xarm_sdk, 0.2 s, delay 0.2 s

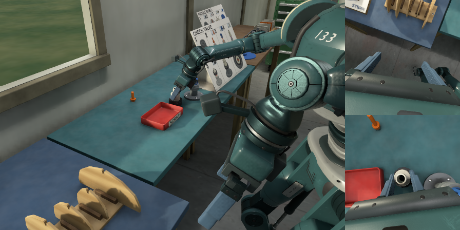R 491 -351 41, 46 -13 -88, -27 -96 0, 38. L 333 354 221, 41 2 -91, -24 -96 -13, 110. Base. Camera 363 655 538, 12 -85 -51, -99 -14 -1
right.set_servo_cartesian([491.1, -351.0, 41.2, 179.9, -28.6, -15.5])
right.set_gripper_position(294)
left.set_servo_cartesian([333.2, 353.5, 221.2, -172.2, -23.0, -17.2])
left.set_gripper_position(850)
base.move(0.0, 0.0, 0.0)

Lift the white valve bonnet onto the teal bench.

right.set_servo_cartesian([490.3, -350.8, 38.0, 179.9, -28.6, -15.5])
right.set_gripper_position(417)
left.set_servo_cartesian([333.5, 353.1, 221.0, -172.2, -22.9, -17.2])
base.move(-0.1, -0.2, 0.0)
